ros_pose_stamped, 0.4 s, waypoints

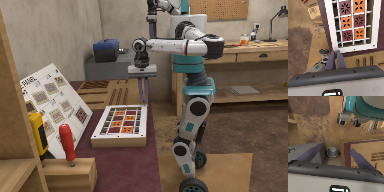R 310 -208 281, 0 0 -100, 0 100 0, 128. L 223 510 69, 0 -1 -100, 98 20 0, 10. Base. Camera -19 1447 450, 23 -91 -35, -97 -23 -5
right_pose: {position: {x: 0.3096, y: -0.2079, z: 0.2814}, orientation: {x: 0.000, y: -1.000, z: 0.000, w: 0.000}}
right_gripper: {position: 0.1280}
left_pose: {position: {x: 0.2231, y: 0.5098, z: 0.0692}, orientation: {x: 0.633, y: 0.774, z: -0.003, w: 0.002}}
left_gripper: {position: 0.0099}
base: {forward: 0.0000, left: 0.0000, turn_left: 0.000}

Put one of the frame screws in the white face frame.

right_pose: {position: {x: 0.3097, y: -0.2080, z: 0.2812}, orientation: {x: 0.000, y: -1.000, z: 0.000, w: 0.000}}
left_pose: {position: {x: 0.2238, y: 0.5098, z: 0.0662}, orientation: {x: 0.633, y: 0.774, z: -0.002, w: 0.001}}
left_gripper: {position: 0.0000}
